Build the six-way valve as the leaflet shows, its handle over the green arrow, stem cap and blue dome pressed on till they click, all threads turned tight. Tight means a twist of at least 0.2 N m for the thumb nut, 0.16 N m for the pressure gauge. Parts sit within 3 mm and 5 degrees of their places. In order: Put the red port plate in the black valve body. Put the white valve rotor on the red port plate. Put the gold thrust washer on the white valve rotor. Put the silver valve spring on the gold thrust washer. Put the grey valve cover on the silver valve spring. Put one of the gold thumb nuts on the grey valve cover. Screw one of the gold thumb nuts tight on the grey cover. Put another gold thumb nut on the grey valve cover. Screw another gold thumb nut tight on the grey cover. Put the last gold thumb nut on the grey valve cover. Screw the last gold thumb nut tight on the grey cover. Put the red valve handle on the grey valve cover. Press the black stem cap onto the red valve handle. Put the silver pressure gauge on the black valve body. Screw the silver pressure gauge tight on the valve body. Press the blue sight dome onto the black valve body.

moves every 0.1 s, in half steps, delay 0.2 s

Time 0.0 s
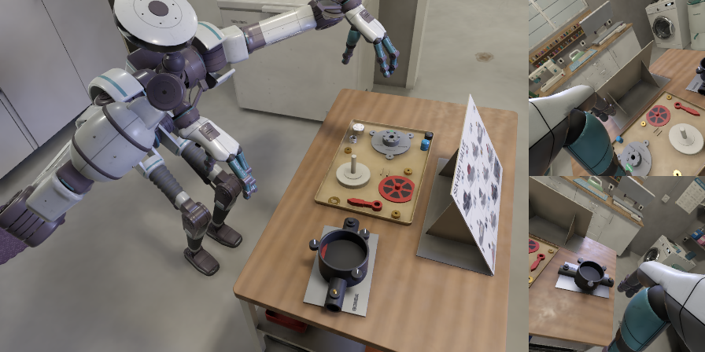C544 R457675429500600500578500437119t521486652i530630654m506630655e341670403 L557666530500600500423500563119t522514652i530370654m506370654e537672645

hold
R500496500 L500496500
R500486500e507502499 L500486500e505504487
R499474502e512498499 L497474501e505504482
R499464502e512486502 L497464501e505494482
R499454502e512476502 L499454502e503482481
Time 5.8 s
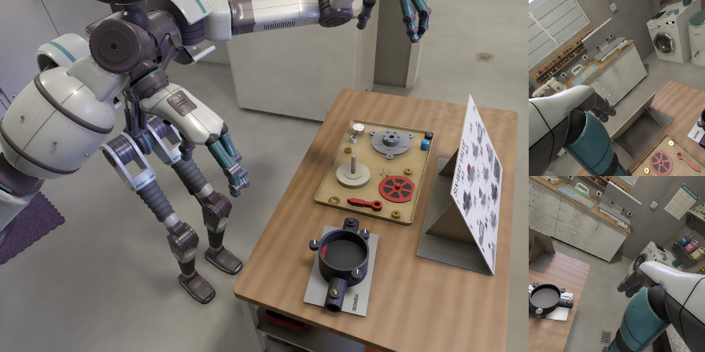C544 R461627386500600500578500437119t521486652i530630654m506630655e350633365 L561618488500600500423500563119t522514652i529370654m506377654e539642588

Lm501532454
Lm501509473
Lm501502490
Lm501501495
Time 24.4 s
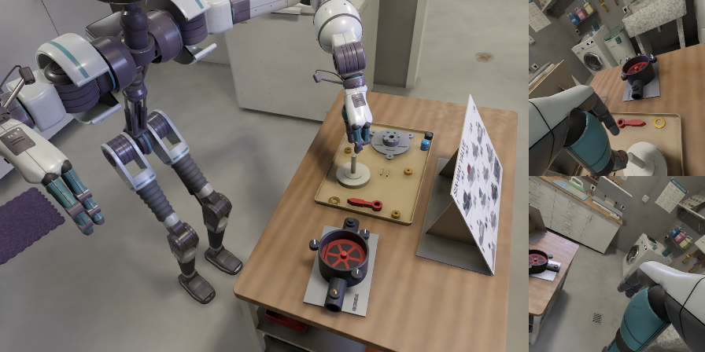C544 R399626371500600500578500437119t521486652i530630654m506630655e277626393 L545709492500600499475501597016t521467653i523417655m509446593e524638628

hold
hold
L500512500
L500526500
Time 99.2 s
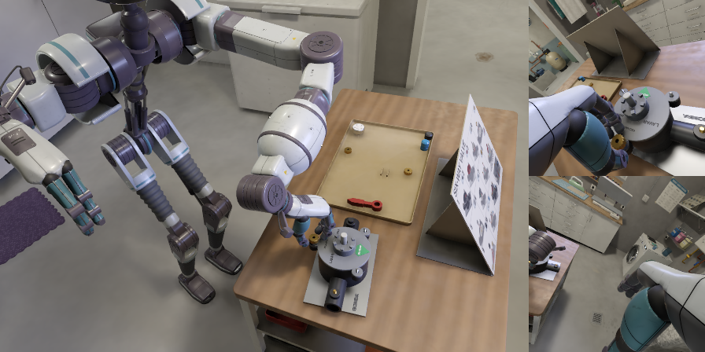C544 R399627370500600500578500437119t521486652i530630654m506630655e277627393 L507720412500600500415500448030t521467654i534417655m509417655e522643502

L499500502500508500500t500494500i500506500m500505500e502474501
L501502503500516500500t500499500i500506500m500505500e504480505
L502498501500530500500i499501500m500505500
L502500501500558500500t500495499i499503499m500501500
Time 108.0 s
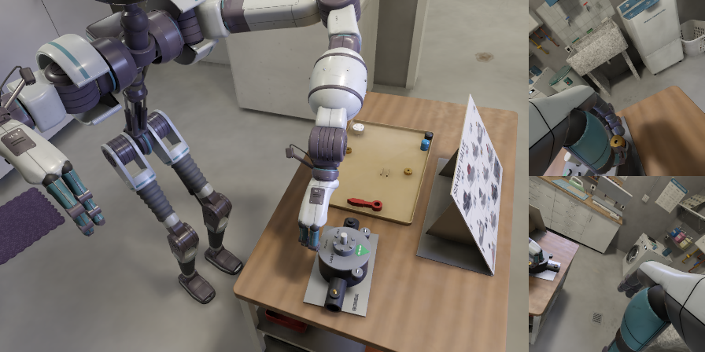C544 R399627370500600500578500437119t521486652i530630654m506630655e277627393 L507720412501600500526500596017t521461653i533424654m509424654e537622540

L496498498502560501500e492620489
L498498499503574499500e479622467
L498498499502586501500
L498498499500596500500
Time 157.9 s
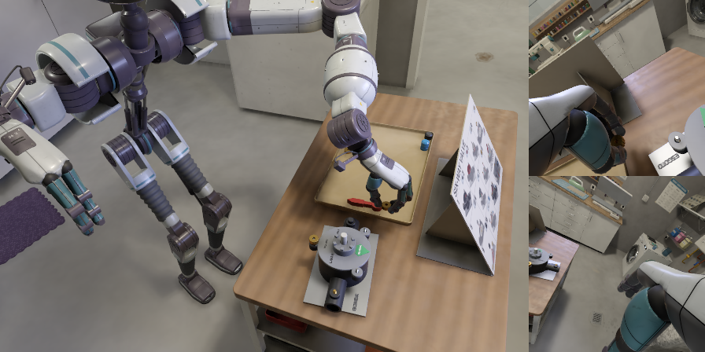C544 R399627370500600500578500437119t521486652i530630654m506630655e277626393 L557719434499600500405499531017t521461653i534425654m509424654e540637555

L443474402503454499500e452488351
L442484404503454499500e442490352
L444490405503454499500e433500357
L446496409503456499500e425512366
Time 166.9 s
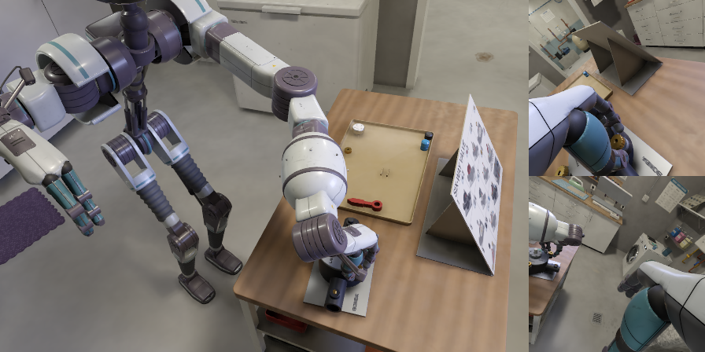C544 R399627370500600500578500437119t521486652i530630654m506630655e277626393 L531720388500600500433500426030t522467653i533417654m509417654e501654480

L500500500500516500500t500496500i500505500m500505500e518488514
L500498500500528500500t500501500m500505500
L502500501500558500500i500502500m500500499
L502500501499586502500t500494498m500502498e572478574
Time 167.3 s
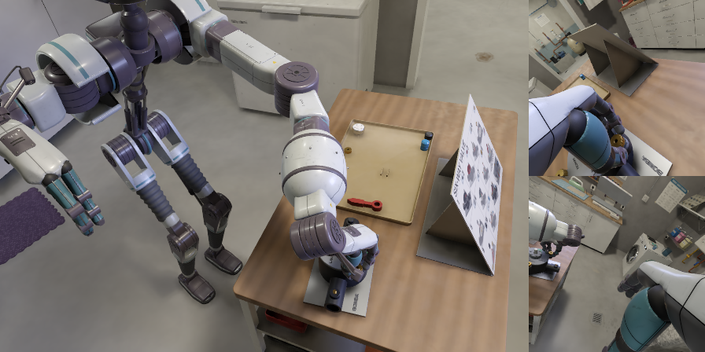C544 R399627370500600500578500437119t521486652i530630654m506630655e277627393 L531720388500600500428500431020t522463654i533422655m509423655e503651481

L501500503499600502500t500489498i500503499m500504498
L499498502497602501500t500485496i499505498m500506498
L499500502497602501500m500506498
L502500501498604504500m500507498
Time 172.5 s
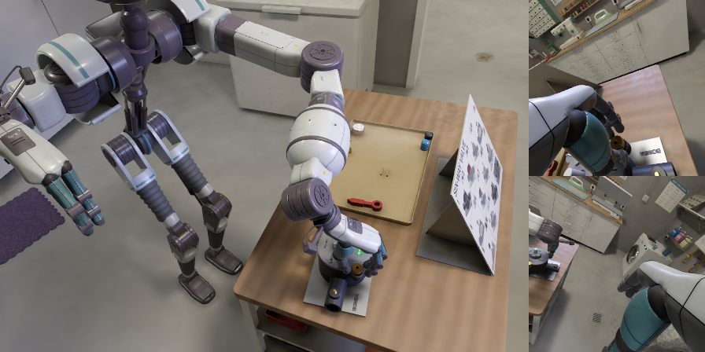C544 R399627370500600500578500437119t521486652i530630654m506630655e277626393 L532720388498600498400498501030t521467653i534417655m509417655e519651500

L497502501505430498500e432492428
L496504503505460498500
L501498503503482499500
hold
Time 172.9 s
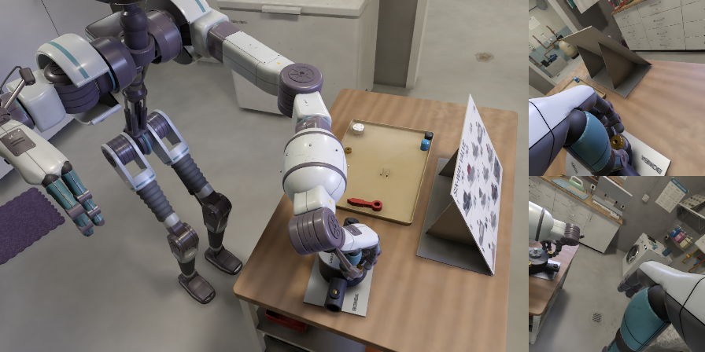C544 R399627370500600500578500437119t521486652i530630654m506630655e277626393 L531720387499600499428499431030t521467653i534417655m509417655e504654482

hold
hold
L498500499501502498500t500497500i500504500m500504500
L498500499500504500500t500495500i500506500m500505500
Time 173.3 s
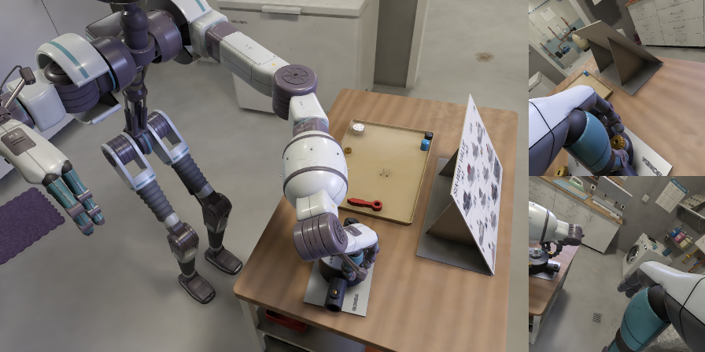C544 R399627370500600500578500437119t521486652i530630654m506630655e277626393 L532720388500600500434499425030t521467653i534417655m509417655e501653480

L500500500500506500500i500506500m500506500
L502500501500508500500t500496500i500506500m500506500e510492507
L500500500500516500500t500501500i500506500m500506500
L500500500500530500500t500499499i500501499m500501499
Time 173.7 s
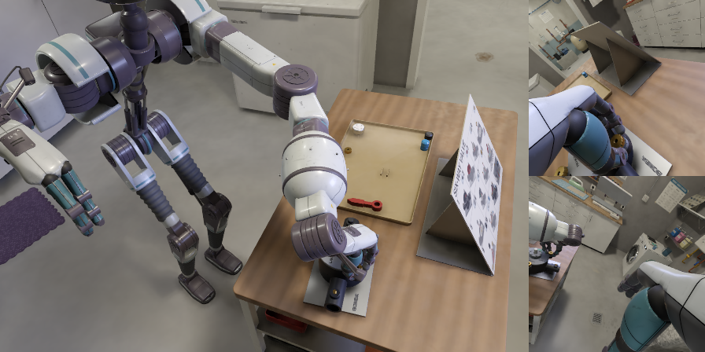C544 R399627370500600500578500437119t521486652i530630654m506630655e277626393 L531720388500600500432500427021t522463653i534422655m509422655e502653480

L500500500500558500500t500494499i499502499m500503498
L500500500500586500500t501488497i499504498m499504497e572478574
L501500503499600502500t501487497i499506498m499506497
L501500503499602502500i499506498e575472593
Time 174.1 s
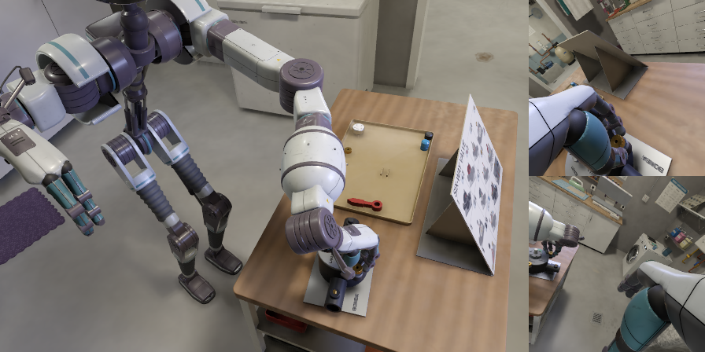C544 R399627370500600500578500437119t521486652i530630654m506630655e277626393 L531720388500600500417500444019t522463653i534424655m509423655e508651486

L502500501499602502500i499506498m500506498
L502500501499604502500t500488497e563480596
L502500501498604504500
L502500501498602504500e546490589
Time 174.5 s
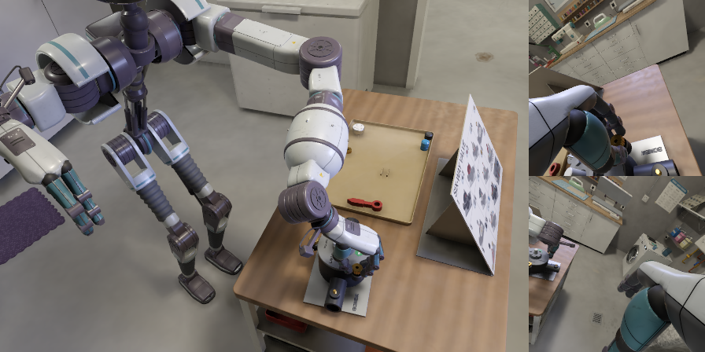C544 R399626370500600500578500437119t521486652i530630654m506630655e277626393 L531720388501600501401501513016t522461653i534425654m508424654e522646503

L502500501496594503500e535490575
L500500500495588504500e526480554
L500500500497578505500
L501498498498570504500
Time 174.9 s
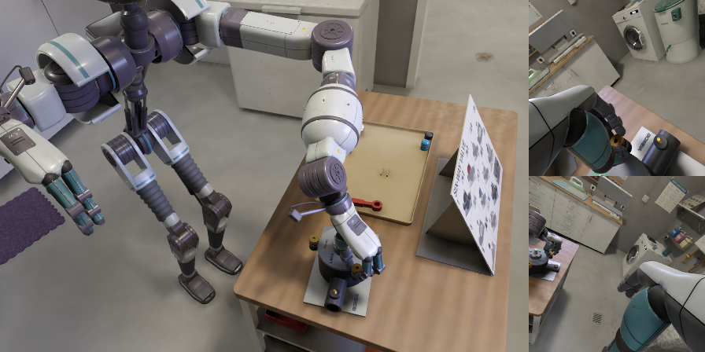C544 R399626370500600500578500437119t521486652i530630654m506630655e277626393 L531720388501600502434500575016t522461653i534425654m509424654e531643520

L501500498498562504500e505508516
L501498498498560504500
L501498498499560502500
L501498498499560502500
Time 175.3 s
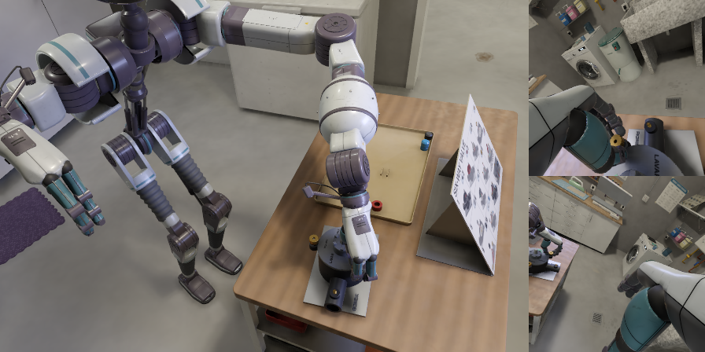C544 R399627370500600500578500437119t521486652i530630654m506630655e277626393 L531720388501600501479499598016t522461653i534425654m509424654e533642525

L499498497499560502500
L499498497499566502500e477574470
L499496497500572500500e461590453
L499498497500576500500e452574432
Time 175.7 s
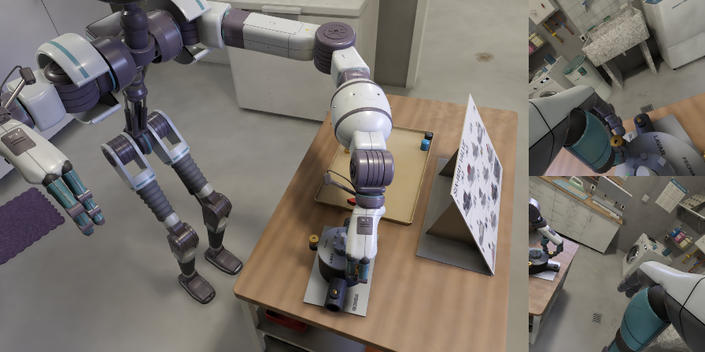C544 R399627370500600500578500437119t521486652i530630654m506630655e277626393 L532720388500600500521500598016t522461653i534425654m509425654e532649524

L499498497502584501500t499488496
L499498497502588501500
L497498496503564499500
L496498498503528499500
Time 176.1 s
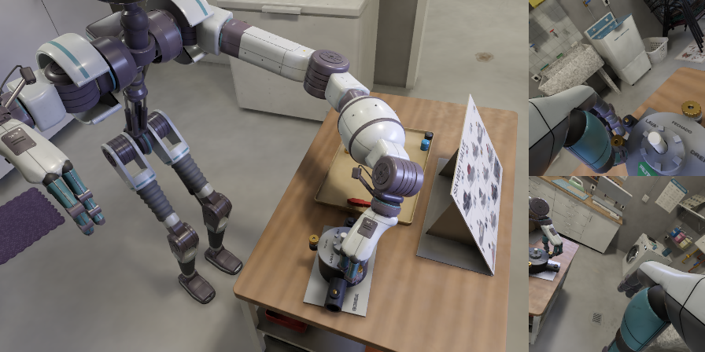C544 R399626370500600500578500437119t521486652i530630654m506630655e277626393 L532720388500600499569501573016t523461653i534425654m509425654e524662512

L498496499
Lt498486497m500503499
Lt498489497i499504499
Lt499495499i500502500m500501500
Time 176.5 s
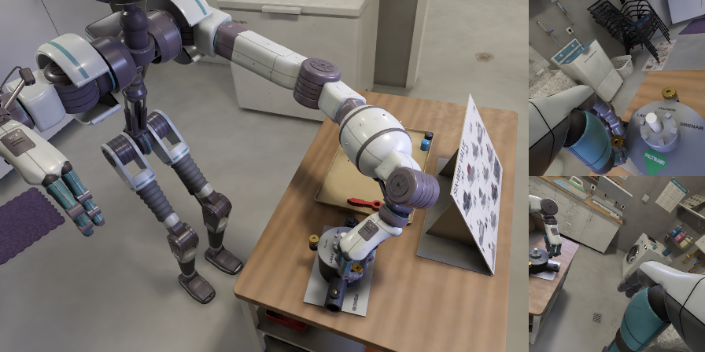C544 R399627370500600500578500437119t521486652i530630654m506630655e277626393 L531720388499600499586501551016t523462653i534426654m509426654e517661501

L499498497501496498500t501500500i500500499m500500499
L498498499501490498500t500501500i500499500
L500498500503480499500m500499500
L500498500502456501500t500500499i500499500e537498555
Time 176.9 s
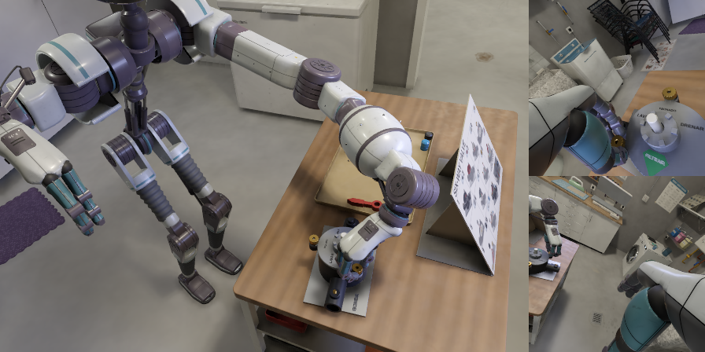C544 R399627370500600500578500437119t521486652i530630654m506630655e277626393 L531720388500600499586500551018t523463653i534425654m509425654e517660501

L500500500500430500500t500501499i500498500m500497500
L500500504498418499500t500503499i500496500m500496500e556496597
L498500504497422501500i500496500m500496500
L499498502497428501500i500496500m500496500
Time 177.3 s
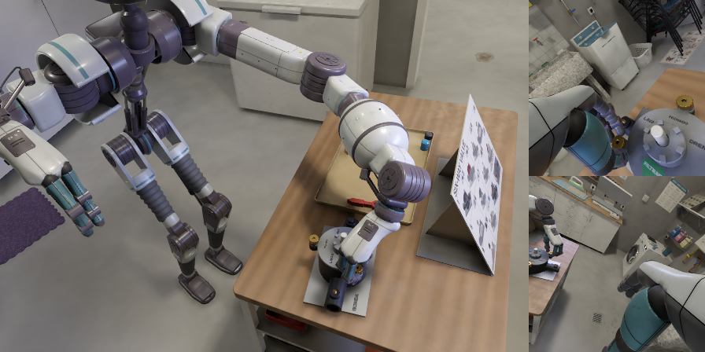C544 R399627370500600500578500437119t521486652i530630654m506630655e277626393 L532720387501600501567499574022t522466653i534424654m509424654e524660511

L498502499497430501500t500500501i500497500m500497500e527474548
L498502499497432501500m500497500e524454535
L500500500498434499500t499499500i500498500
L501500503498436499500t499499500
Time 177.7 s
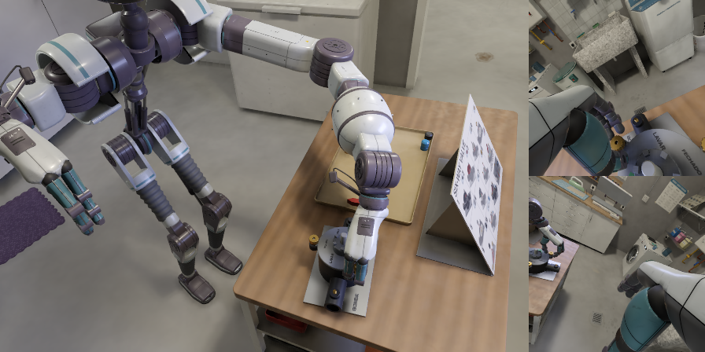C544 R399627370500600500578500437119t521486652i530630654m506630655e277626393 L531720388500600501521499598029t522468653i534419654m509419654e531657524

L499500502500434500500
L500500500500428500500
L501500498501424498500e491492477
L500502500501418498500
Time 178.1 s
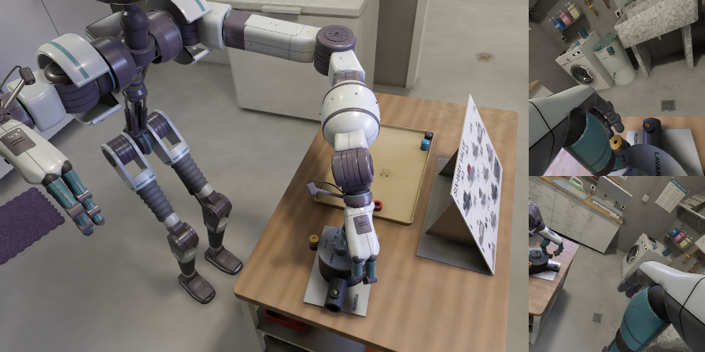C544 R399627370500600500578500437119t521486652i530630654m506630655e277627393 L531720388499600500475500597030t521467653i534417654m509417654e533651527

L501500498502406496500e474500441
L498502499502396496500
L501498498502388496500e451508404
L501500498504386497500
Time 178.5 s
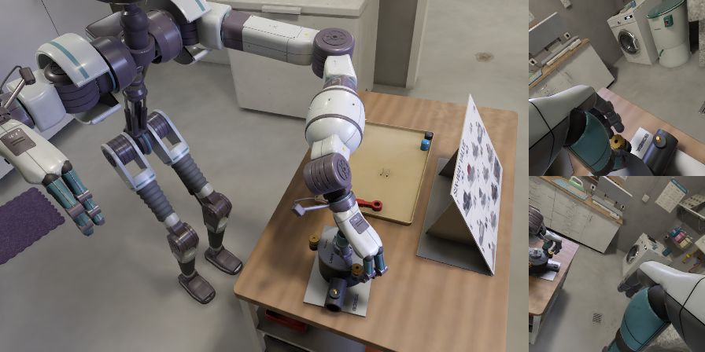C544 R399627370500600500578500437119t521486652i530630654m506630655e277626393 L531720388498600500425499567030t521467653i534417654m509417654e530651520

L502498496505386496500e425514389
L499500497505386496500
L498498499504384497500e405516387
L496502503505396498500
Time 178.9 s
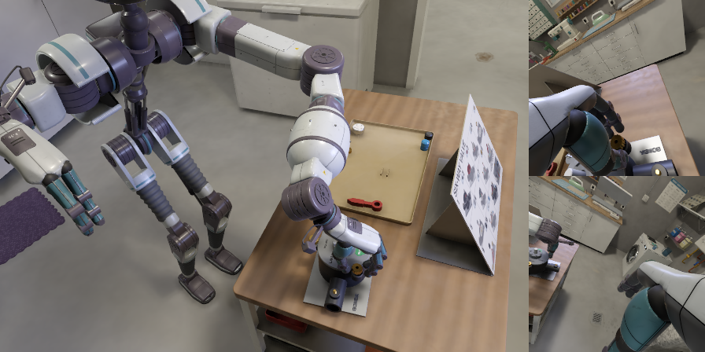C544 R399627370500600500578500437119t521486652i530630654m506630655e277627393 L532720388498600498400498494030t521467653i534417654m509417654e519654501

L499498502505426498500e431490425
L499502502505456498500
Le479484475
hold
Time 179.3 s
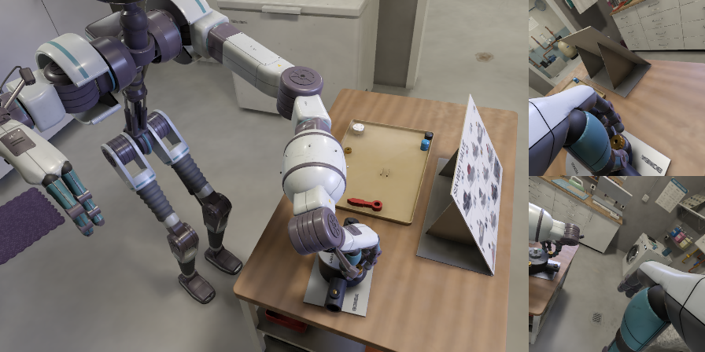C544 R399627370500600500578500437119t521486652i530630654m506630655e277626393 L531720388499600499427498431030t521467653i534417654m509417654e504656483

L499498502501500498500
hold
hold
L501500498500502500500t500497500i499502500m500502500
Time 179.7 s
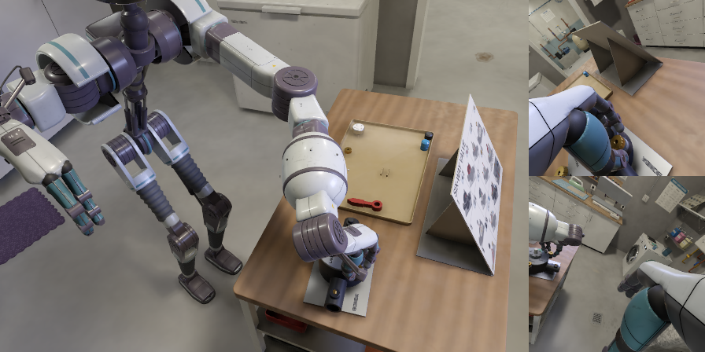C544 R399627370500600500578500437119t521486652i530630654m506630655e277626393 L531720388500600500433500426030t521467653i534417654m509417654e501654480

L501500498500504500500t500495500i499504500m500504500e504490502
L502500501500506500500t500495500m500504500e507484504
L502500501500508500500t500495500i500504500m500504500e511484506
L500500500500516500500t500501500i500504500m500504500e518488514
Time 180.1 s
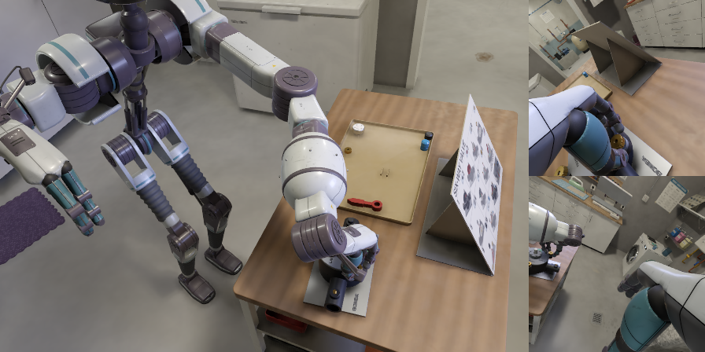C544 R399627370500600500578500437119t521486652i530630654m506630655e277626393 L531720388500600500432500426026t521465653i533419654m509419654e501653480

L499500502500528500500i500504500m500504500
L502498501499558502500t500499500i500499500m501500500
L502500501499586502500t500493499i500501500m500501499e572478574
L501500503499600502500t501488497i500503499m500503498
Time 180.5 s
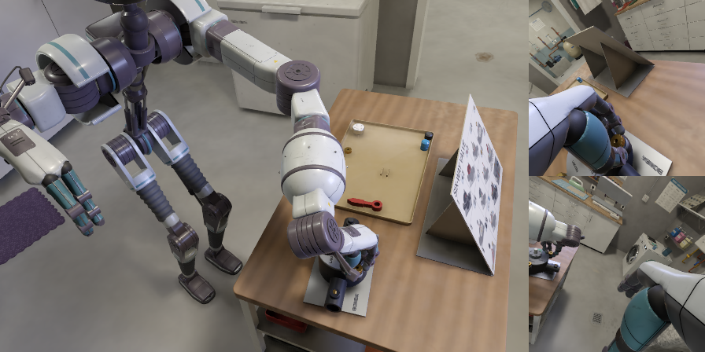C544 R399627370500600500578500437119t521486652i530630654m506630655e277627393 L531720388500600500426501432021t521463653i533422654m509422654e505651483

L499498502499602502500t501486496i499505499m499505498
L501500503499602502500
L502498501497604501500t499488497i499505499m500506498
L504498502496604503500e557492598
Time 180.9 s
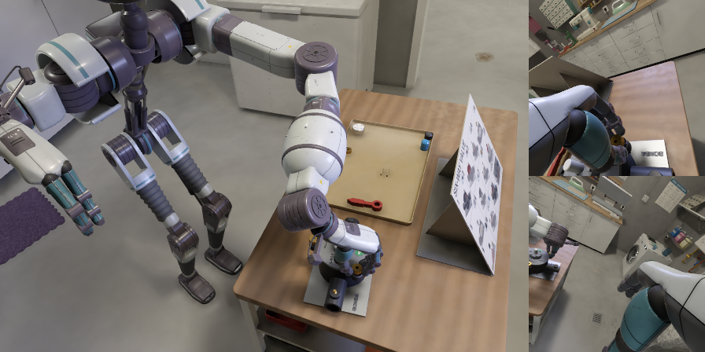C544 R399627370500600500578500437119t521486652i530630654m506630655e277626393 L531720388500600501400500495017t523461653i534424654m509423654e519647499

L504498502496602503500
L502498501498596504500e535494575
L502498501498588504500
L503498499496578503500e517496541
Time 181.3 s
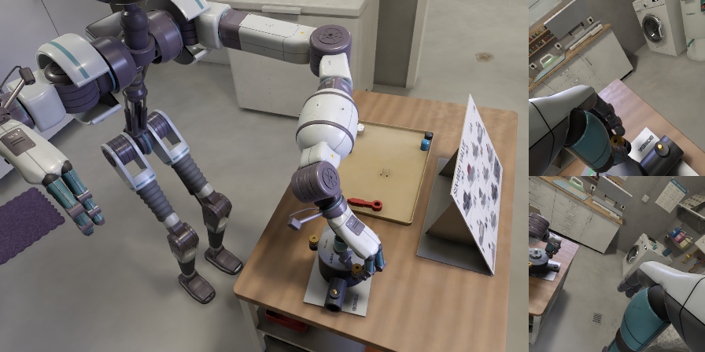C544 R399627370500600500578500437119t521486652i530630654m506630655e277627393 L531720388501600501422500563017t523461653i533424654m509423654e529645517

L503498499496570503500
L503498499498566504500
L501498498498562504500
L502498496498562504500
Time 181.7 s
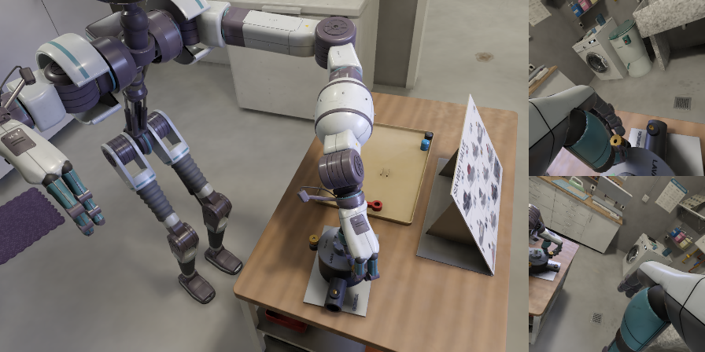C544 R399627370500600500578500437119t521486652i530630654m506630655e277626393 L531720388501600501469500595017t522460653i533424654m509423654e533644525

L502498496499562502500
L502498496499564502500
L500496496499568502500e475558462
L500496496501572503500e461570446
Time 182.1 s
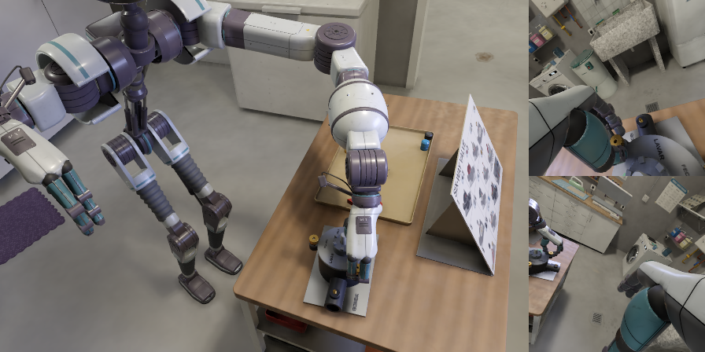C544 R399627370500600500578500437119t521486652i530630654m506630655e277626393 L531720388501600500513500599017t522461653i533424654m509423654e532649525

L500498496501578503500
L500498496502584501500
L498496495500584500500t498488496
L497496496502556501500
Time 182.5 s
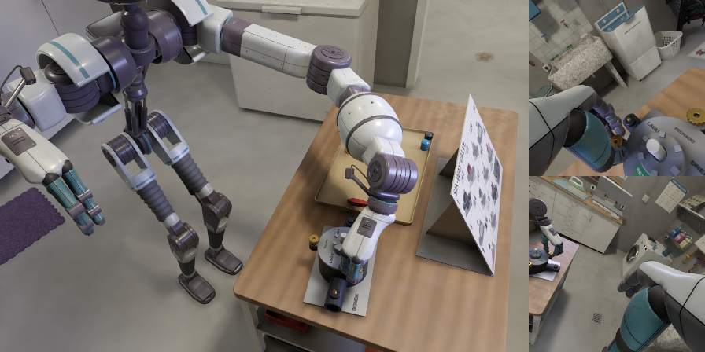C544 R399626370500600500578500437119t521486652i530630654m506630655e277626393 L532720388500600500559500580017t523461653i533424654m509423654e526661516

L497496496502524501500
hold
hold
L497496496503498499500t498490498i500503499m500504499
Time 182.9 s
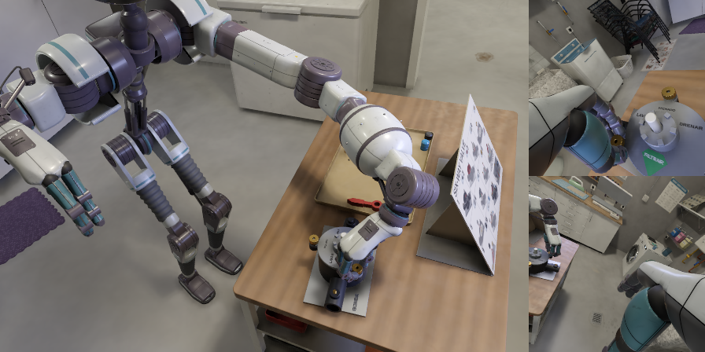C544 R399627370500600500578500437119t521486652i530630654m506630655e277626393 L532720388500600499586501550017t523461653i533425654m509424654e518660501

L497496496503494499500t500497499i500501499m500501499
L497496496500486500500t500501500i500499500m500500499
L497498496500476500500m500499500e521500533
L498498499500452500500t500500499i500499500e540496562
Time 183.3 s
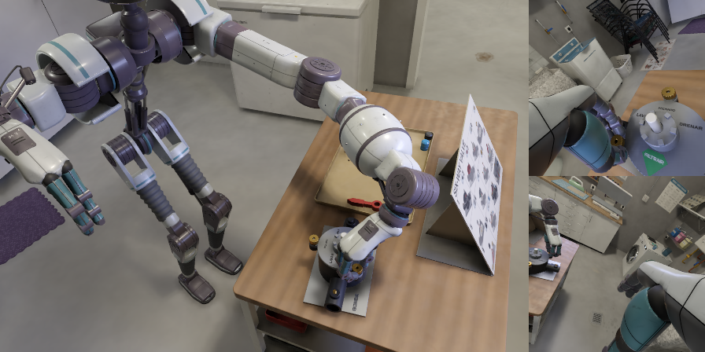C544 R399627370500600500578500437119t521486652i530630654m506630655e277626393 L532720388500600500586500551018t522462653i534424654m509423654e518660501

L500498500500428500500i500498500m500498500
L499500502499418502500t500501499i500497500m500496500e550496594
L498500504496422503500t500503500i500494500m500495500
L497500501497428501500t500503500
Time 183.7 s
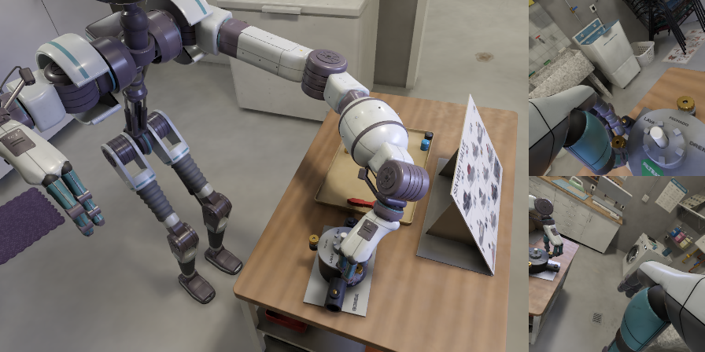C544 R399627370500600500578500437119t521486652i530630654m506630655e277626393 L532720388501600501571499570022t522465653i534423654m509423654e524659512

L500500500497430501500t499502500e526470545
L498500499497434501500e521452529
L499502502498436499500t499500500m500499500
L500500500498436499500
